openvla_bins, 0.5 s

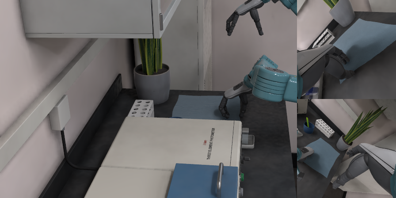R 366 -253 1876, 6 90 42, -98 -3 20, 96, tips 15 -12 123, 21 106 124, 4 106 125. L 322 56 1859, 6 90 43, 99 1 -16, 35, tips 15 -22 125, 21 -71 125, 4 -72 125. Camera 872, -6 -90 -42

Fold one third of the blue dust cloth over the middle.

128 128 128 128 128 128 255 128 128 128 128 128 128 128 128 128 128 128 128 128 128 128 31 129 116 125 128 136 126 128 132 127
